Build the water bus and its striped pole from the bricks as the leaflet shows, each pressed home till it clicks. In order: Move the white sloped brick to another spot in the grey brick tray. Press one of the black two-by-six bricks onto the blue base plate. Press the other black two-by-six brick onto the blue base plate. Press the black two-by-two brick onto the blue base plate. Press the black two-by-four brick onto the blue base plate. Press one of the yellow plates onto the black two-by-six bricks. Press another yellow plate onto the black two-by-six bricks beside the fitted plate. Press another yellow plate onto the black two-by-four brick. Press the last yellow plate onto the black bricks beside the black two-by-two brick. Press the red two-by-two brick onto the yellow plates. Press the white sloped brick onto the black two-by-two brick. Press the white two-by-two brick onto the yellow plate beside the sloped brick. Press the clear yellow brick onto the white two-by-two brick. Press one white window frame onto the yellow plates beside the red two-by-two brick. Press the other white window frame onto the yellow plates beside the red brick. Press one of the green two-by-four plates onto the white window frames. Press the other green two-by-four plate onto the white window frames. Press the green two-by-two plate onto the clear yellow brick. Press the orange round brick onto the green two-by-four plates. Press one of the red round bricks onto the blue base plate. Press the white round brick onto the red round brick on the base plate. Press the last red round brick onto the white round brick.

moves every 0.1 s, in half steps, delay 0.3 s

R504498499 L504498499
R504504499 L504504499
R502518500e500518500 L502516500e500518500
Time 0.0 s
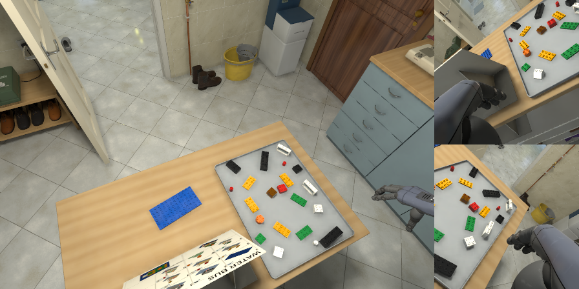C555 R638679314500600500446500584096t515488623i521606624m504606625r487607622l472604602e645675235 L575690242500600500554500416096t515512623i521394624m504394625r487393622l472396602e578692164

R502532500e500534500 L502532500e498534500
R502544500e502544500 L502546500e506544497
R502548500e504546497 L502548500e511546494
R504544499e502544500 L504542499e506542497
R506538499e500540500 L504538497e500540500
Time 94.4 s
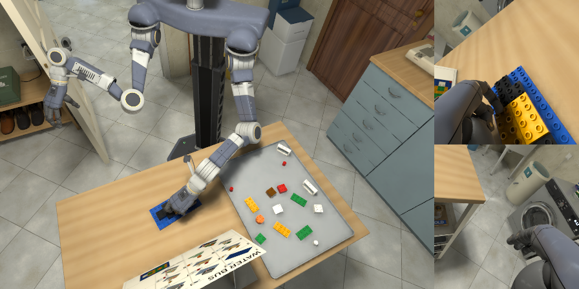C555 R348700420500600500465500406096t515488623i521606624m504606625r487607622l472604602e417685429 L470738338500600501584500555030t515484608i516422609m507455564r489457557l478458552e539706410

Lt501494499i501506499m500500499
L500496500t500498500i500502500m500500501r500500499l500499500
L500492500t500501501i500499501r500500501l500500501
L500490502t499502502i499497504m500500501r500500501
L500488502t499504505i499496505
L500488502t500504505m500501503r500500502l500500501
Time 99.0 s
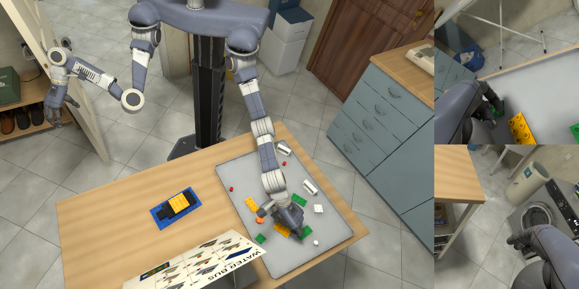C555 R349700421500600500465500406096t515488623i521606624m504606625r487607622l472604602e417685429 L570734318499600500422499563033t515486610i515419611m506456574r490460566l478461560e553702411

hold
hold
L498498502
hold
hold
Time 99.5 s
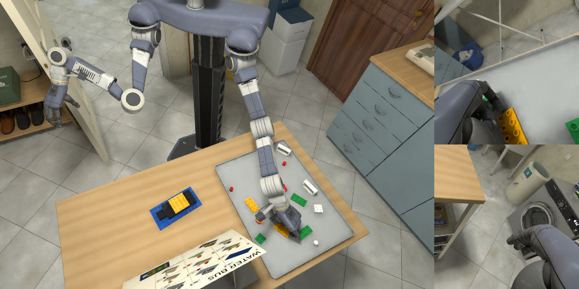C555 R349700421500600500465500406096t515488623i521606624m504606625r487607622l472604602e418685429 L570741318499600500422499563033t515486610i515419611m506456574r490460566l478461560e553704413

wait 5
L499502506
L500508508
L499510506
L498510502
L498508502
L498508502
hold
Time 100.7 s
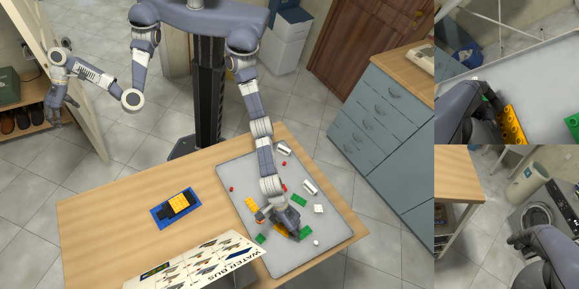C555 R349700421500600500465500406096t515488623i521606624m504606625r487607622l472604602e418685429 L570742319499600500422499563033t515486610i515420610m506456574r490460566l478461560e553705414

hold
Lt500498500i500503500
Lt501491499i502510498m500500497r500500497l501500498
Lt501484497i502516495
Lt501485497i502515495m500500497r500500497l501500497
Lt501487497i502514495m500500497r500500497l501500497
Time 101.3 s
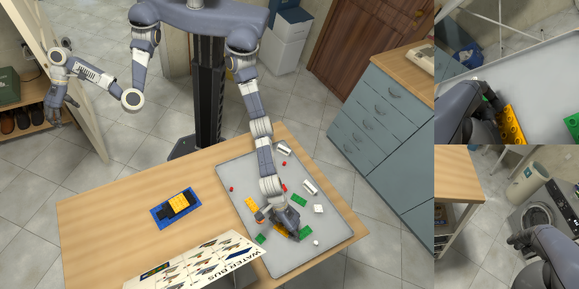C555 R349700421500600500465500406096t515488623i521606624m504606625r487607622l472604602e418685429 L570743319499600499422500563032t515486609i515421610m506456574r490460566l478461560e553705414

Li502513496m500500497r500500497
L499502504t501489498i502512496m500500497r500500497l500500498
L499492504m500500497r500500497l500500498
L499476504m500500497l500500498
L496454503i502511496m500500497r500499497l500499498
L479440506500502498500t501489497m500500497l500499498
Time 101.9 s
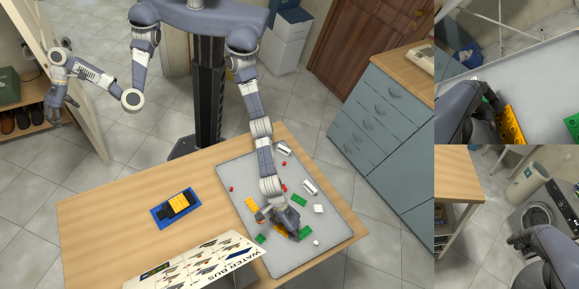C555 R349700421500600500465500406096t515488623i521606624m504606625r487607622l472604602e418685429 L570743319499600499422499563029t515483609i516422609m506456569r490460561l479461555e553705414

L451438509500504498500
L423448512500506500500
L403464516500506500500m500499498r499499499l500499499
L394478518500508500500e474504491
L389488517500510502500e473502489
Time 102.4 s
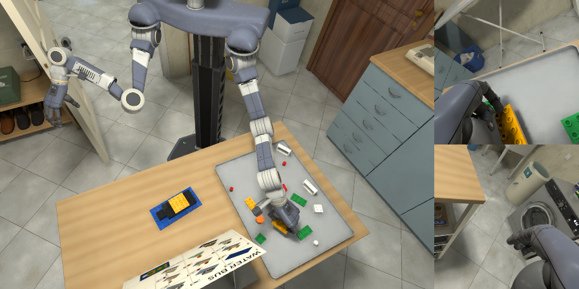C555 R349699421500600500465500406096t515488623i521606624m504606625r487607622l472604602e418685429 L564731320500600499423500564029t515484609i516423609m506456564r490459557l479460552e552704412

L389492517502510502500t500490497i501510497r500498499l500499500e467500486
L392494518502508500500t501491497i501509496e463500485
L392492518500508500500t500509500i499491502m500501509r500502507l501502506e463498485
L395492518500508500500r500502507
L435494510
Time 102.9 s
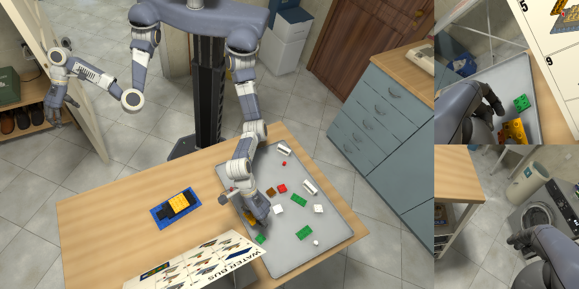C555 R349700421500600500465500406096t515488623i521606624m504606625r487607622l472604602e418685429 L536726324499600500429500570017t516475607i517432606m506455562r490458556l478459551e544705410

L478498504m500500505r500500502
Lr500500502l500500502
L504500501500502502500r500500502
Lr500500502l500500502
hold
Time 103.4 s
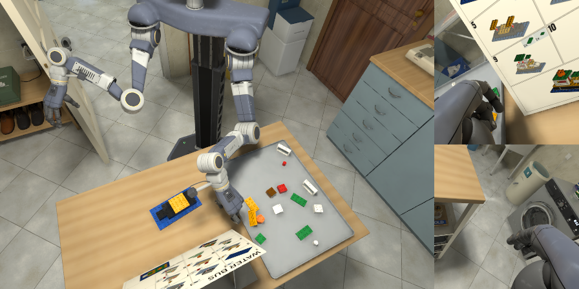C555 R348700421500600500465500406096t515488623i521606624m504606625r487607622l472604602e418685429 L515724327500600500432500573029t516484607i516423608m506456572r490459563l479461557e537704407

Lt499501501i499498501r500501501
L505494503t499503503i499497503
L513486504
L532478506
L552474508
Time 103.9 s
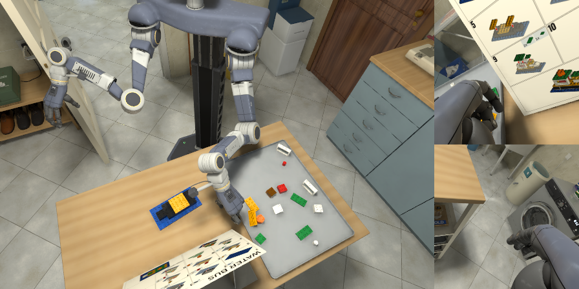C555 R349700421500600500465500406096t515488623i521606624m504606625r487607622l472604602e417685429 L515725327499600500433499574030t515484607i516422608m506456574r490460566l478461559e537705407

L567472510
L575472510500500498500
L569476511
L557480510
L540486507
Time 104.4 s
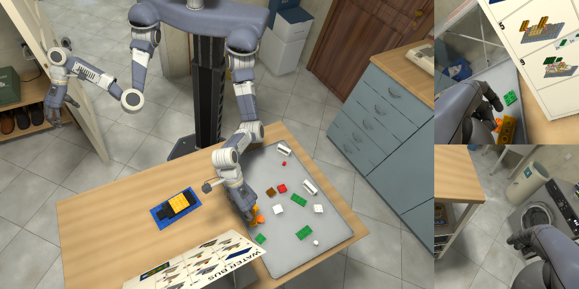C555 R349700421500600500465500406096t515488623i521606624m504606625r487607622l472604602e417685429 L528718328499600500433500574034t515487610i515420611m506456574r490460566l478461559e542705409

L523490504
L511494504
hold
hold
L500500502502502500500
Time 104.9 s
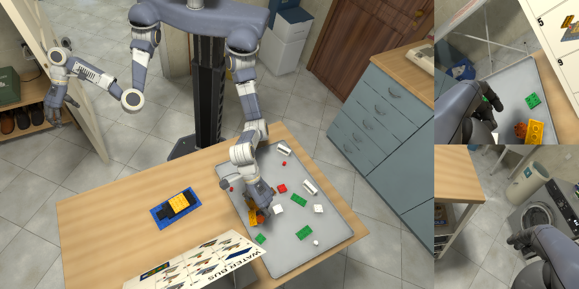C555 R349700421500600500465500406096t515488623i521606624m504606625r487607622l472604602e417685429 L540714329500600500433500574034t515487610i515420611m506456574r490460566l478461559e547705411

L500504502504506497500
L500508500505512495500
L500512500507518495500e511496502
L500516500509524492500e513498504
L500520502510528490500e511500504
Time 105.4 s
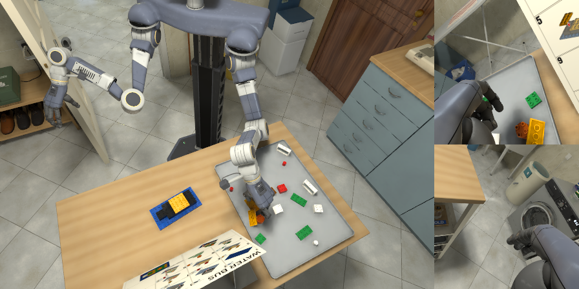C555 R349700421500600500465500406096t515488623i521606624m504606625r487607622l472604602e417685429 L540715330501600502435500576034t515487610i515420611m506456574r490460566l478461559e547705411

L500524502510530488500
L500524500510530488500
L498522500510530488500
L498522502510530486500
L498530502508530486500
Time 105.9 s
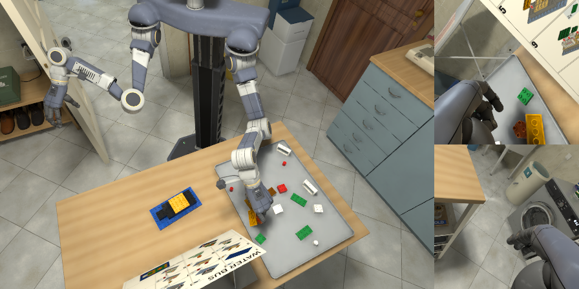C555 R349700421500600500465500406096t515488623i521606624m504606625r487607622l472604602e417685429 L541721329512599509456497590034t515487610i515420611m506456574r490460566l478461559e550705413

L500536502508528486500
L500546502506526487500
L502550502504522489500
L502548502502516491500
L500540502501512494500
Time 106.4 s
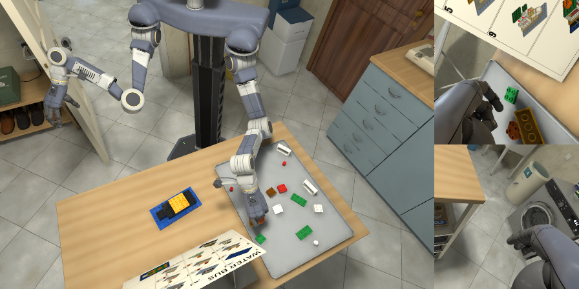C555 R349700421500600500465500406096t515488623i521606624m504606625r487607622l472604602e417685429 L541729329528595512482493598034t515487610i515420611m506456574r490460566l478461559e552706415

L501528504
L502516502500502500500
hold
L503508504
Lt501500500
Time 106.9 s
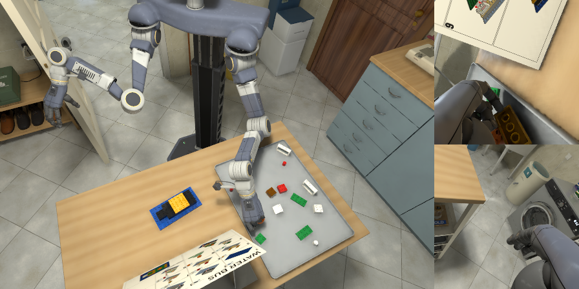C555 R349700421500600500465500406096t515488623i521606624m504606625r487607622l472604602e417685429 L541740329535593510493492599033t515487610i515420610m506456574r490460566l478461559e551710420

Li500498500
Lt502496497i501503497
L505496503t502488498i501511498
L505484503500500500500e509492494
L501470504498504502500t501491500i501508500
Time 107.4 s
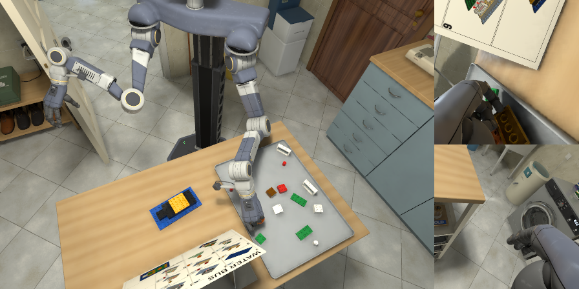C555 R348700421500600500465500406096t515488623i521606624m504606625r487607622l472604602e417685429 L541740329535593510494492599032t515486609i515421610m506456574r490460566l478461559e551710420

L500466508499510504500t500493497i501507496m500500499r500500499l501500499
L501476514497520507500t500504500i501503500m500500501r500500501l501500500
L503490518498530509500t500504500
L504500522498534511500t501500501i500500502m500500501r500500501l500500501
L502504522500534512500t500497500
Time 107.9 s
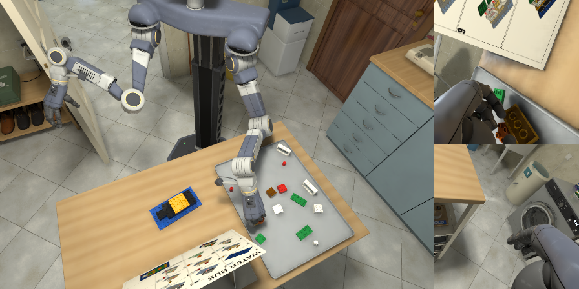C555 R349700421500600500465500406096t515488623i521606624m504606625r487607622l472604602e418685429 L542735330534594508499492600011t517472606i518434606m506456573r490460565l479461559e553709420

L502506520500534512500i500502499
L503506518500534512500t500491496i501510495m500500497r500499498l500500498
L503504514502532512500t500498500i499500500m499500500r500500499l500501500
L502502510502532512500i499497501
L503500507502534512500m500500501r500500501l500500501
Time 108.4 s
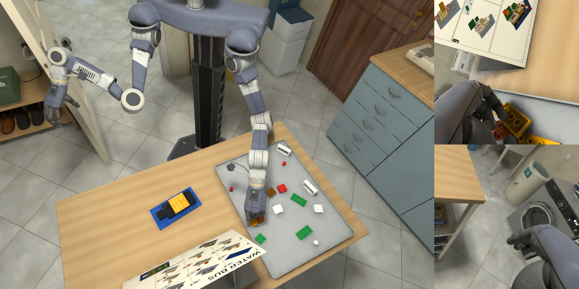C555 R349700421500600500465500406096t515488623i521606624m504606625r487607622l472604602e417685429 L542736335524597497532495595012t517473606i518436607m506456574r490460566l479461560e556713429

L504502509502534512500e522486498
L505506513504534511500t500501500
L503508518506534511500
L501508518506534509500
L501508518506532509500
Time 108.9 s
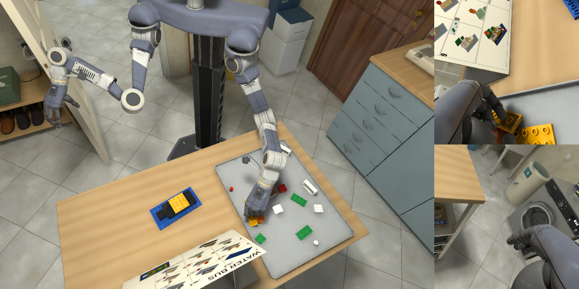C555 R349700421500600500465500406096t515488623i521606624m504606625r487607622l472604602e417685429 L542737337512599494560498580010t517471606i517435607m506456574r490460566l478461560e560711431

L501508516506528509500
L503510514503524507500
L502514512503518506500
L501516508505514503500
L499514504
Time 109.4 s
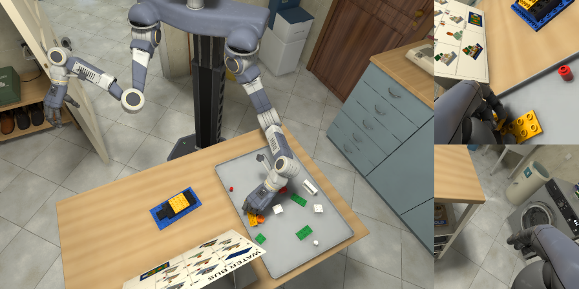C555 R349700421500600500465500406096t515488623i521606624m504606625r487607622l472604602e418685429 L543740341502600497581500558011t517472606i517434607m506456574r490460566l478461560e564708429

L498512502500502500500
L499508504
Li500500501
hold
hold
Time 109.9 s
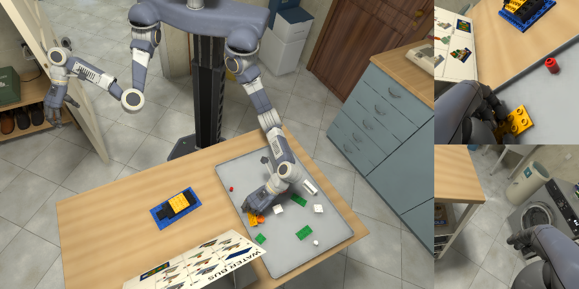C555 R349700421500600500465500406096t515488623i521606624m504606625r487607622l472604602e418685429 L543744342499600499586501551011t517472606i518435607m506456574r490460566l478461560e564707428

Lt500495500i500504501
hold
Lt500497501i500504501
Lt501499499i500501499
Lt501496498i501504498m500500498r500500497l501500498
Lt501494497i501506497m500500497
L500500502m500500497r500500497l501500497
L500492502t501493498i501506498m500500497r500500497l501500497
